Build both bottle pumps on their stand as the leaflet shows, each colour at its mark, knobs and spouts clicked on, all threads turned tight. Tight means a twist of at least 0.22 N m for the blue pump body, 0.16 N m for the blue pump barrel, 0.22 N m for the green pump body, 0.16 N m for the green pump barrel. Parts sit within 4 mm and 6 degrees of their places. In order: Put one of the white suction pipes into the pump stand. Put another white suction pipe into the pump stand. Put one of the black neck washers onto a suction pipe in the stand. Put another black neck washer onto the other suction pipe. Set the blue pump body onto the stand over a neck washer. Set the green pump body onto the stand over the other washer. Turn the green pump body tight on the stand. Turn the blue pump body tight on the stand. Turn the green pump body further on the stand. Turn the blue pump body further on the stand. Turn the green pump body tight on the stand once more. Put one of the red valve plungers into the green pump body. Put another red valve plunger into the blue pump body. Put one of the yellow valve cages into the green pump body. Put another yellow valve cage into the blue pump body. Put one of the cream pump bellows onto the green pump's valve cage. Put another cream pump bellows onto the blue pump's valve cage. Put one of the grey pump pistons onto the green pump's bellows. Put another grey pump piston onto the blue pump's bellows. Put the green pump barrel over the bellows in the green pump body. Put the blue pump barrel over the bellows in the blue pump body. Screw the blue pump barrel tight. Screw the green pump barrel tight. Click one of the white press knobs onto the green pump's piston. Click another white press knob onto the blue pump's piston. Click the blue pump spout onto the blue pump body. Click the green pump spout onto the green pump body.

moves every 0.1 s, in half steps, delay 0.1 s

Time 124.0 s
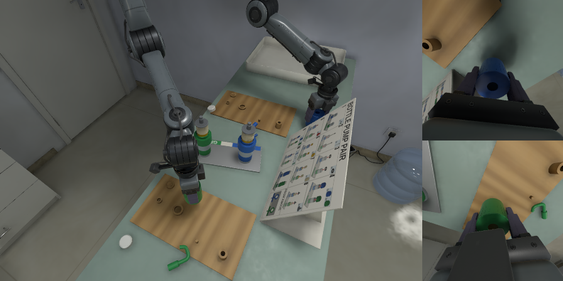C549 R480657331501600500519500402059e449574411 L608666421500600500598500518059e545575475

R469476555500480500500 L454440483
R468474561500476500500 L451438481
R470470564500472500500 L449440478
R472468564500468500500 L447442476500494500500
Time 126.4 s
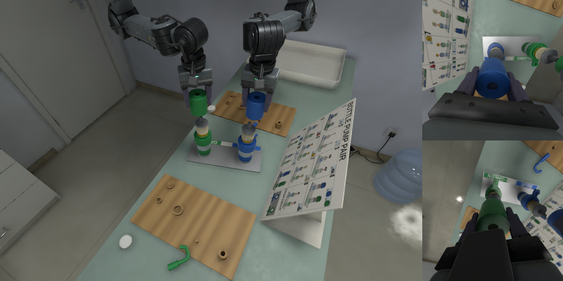C549 R487615387500600500598500521059e423571450 L531614380500600500406500534059e574574453

R502516500 L495524495500486500500
R500508500 L498514498
hold
R500500500
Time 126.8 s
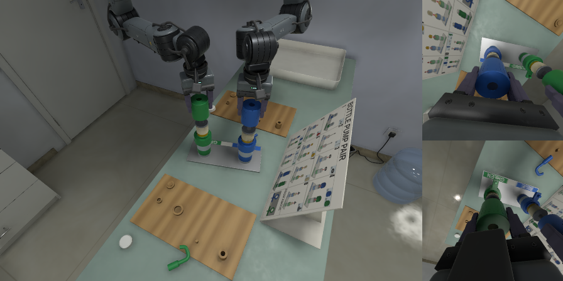C549 R487619387500600500597500525059e423571449 L529619379500600500402500520059e571574451

hold
L500500500
R500506500 L500506500500498500500
R500516502498498500500 L500516500
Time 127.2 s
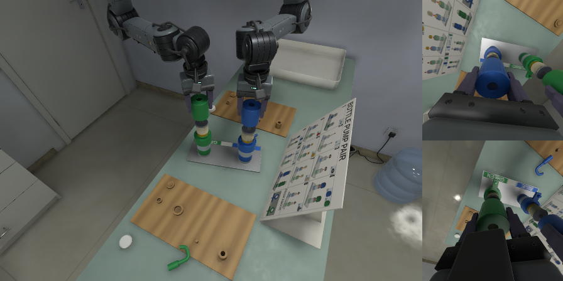C549 R487619387500600500597500525059e423571449 L529619379500600500402500520059e571574451

R500528502 L500530500
R500540500 L500540502
R500548500 L500548500
R500552500 L500550498
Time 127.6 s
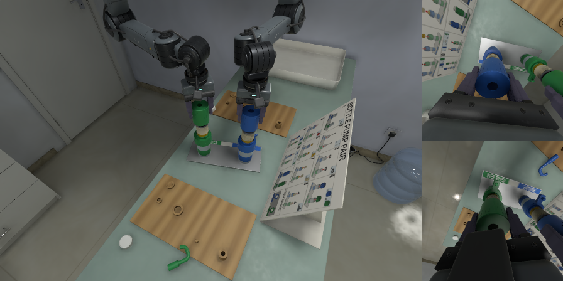C549 R487627388500600500597500526059e420571447 L529626379500600500402500519059e566575454

R500552500 L498552500
R500548500 L498550500
R500542500 L500544502
R500534500 L500534502
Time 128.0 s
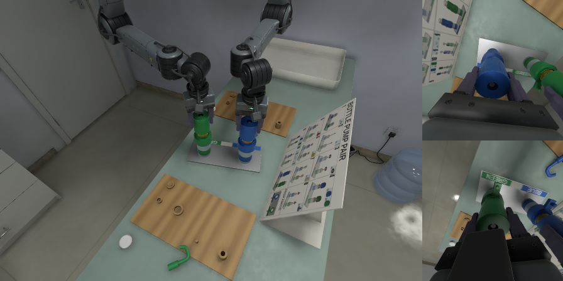C549 R487638388500600500597500526059e417572442 L529638379500600501402500519059e556576458

R500522498 L500522500
R500510500 L500510498
hold
hold
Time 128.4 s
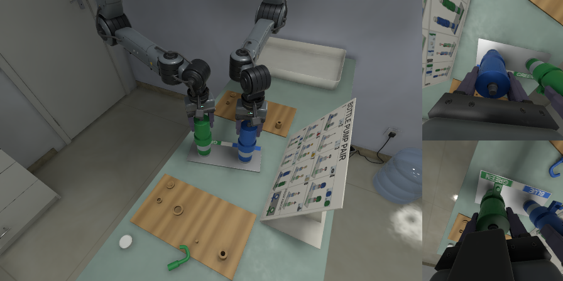C549 R487642387500600500597500525059e416572440 L529641379500600500402500519059e551576460

R500504502500524500500 L498504500500524502500
R500504502500550500500 L498504500500550502500
R502504500500576498500 L498504502500576500500
R502504500502598498500 L498504502500598500500
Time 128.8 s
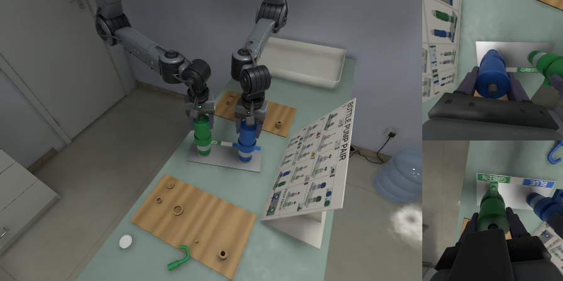C549 R487642387500600499600500500059e416572440 L529642379500600500410500544059e552576461

R502504500500606498500 L498504502500608500500
R502504500500608498500 L497504504500610500500
R502504500500610498500 L497504504500610500500
R502504500500608498500 L497504504500608500500
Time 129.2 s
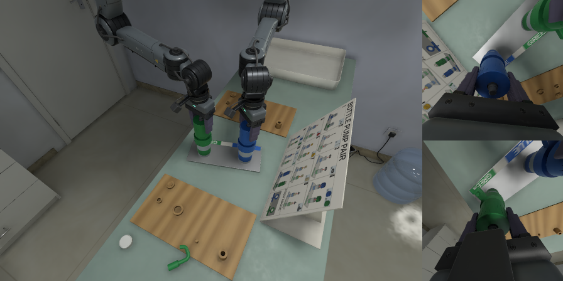C549 R487642387500600500576500435059e416572441 L529642379500600500460500592059e554576464

R502504498500608498500 L497504504500608500500
R502504498500610498500 L497504504500610500500
R502504498500610498500e526506503 L499504506500610500500
R502504498500608498500 L499502506500610500500
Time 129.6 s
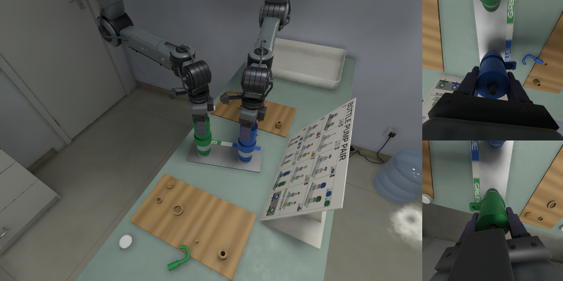C549 R487642387500600500492500400059e417572440 L529642379499600500550500586059e555576465

R503502496498608498500 L499502506500610500500
R503502496498608498500 L501502504500608500500
R501502496498610498500e541504508 L501502504500608500500
R501502496500610498500 L501502504498610500500
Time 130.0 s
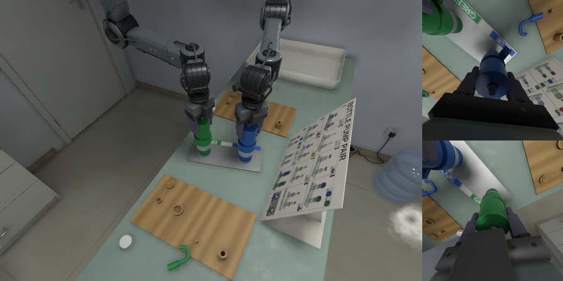C549 R487642387500600500421500438059e422574440 L529642379500600500598500521059e556576463

R501502496500608500500 L501502504498610500500e510498479
R500502498500608500500e526498513 L501502504500608500500
R500502498500610500500e510498514 L501502504500608500500
R498502498500610500500e505500507 L504502503500610500500
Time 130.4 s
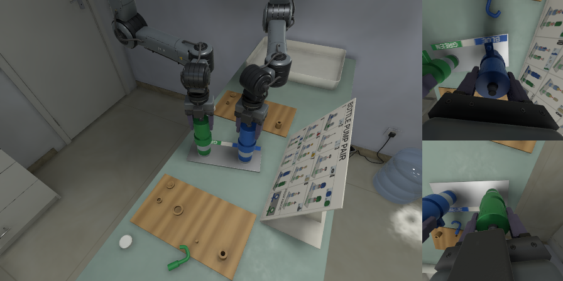C549 R487642387500600500401500517059e429574441 L529642379500600500581500442059e557576459

R498502498500610500500e503500507 L504502503500610500500
R498502498500610500500e503500507 L504500503500608500500e515498472
R498500498500610500500e503500507 L504500503500608500500e509500485
R498500500500608500500e503500507 L502500500500608500500e503500496
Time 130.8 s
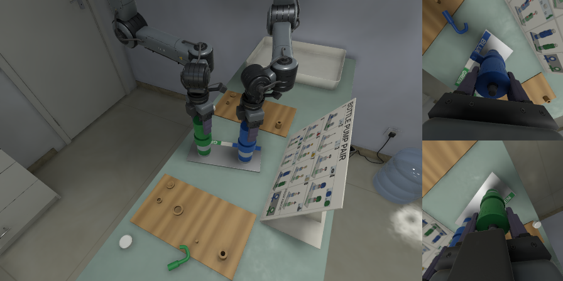C549 R487642387500600500446500584059e429574441 L529642379500600500512500401059e560575452

R498500500500608500500e503500505 L502500500500610500500e502500500
R498500500500610500500e501500504 L502500500500610500500e500500502
R498500500500610500500e500500502 L502500500500608500500e500500502
R500500500500604500500e500500502 L500500500500604500500e502500500
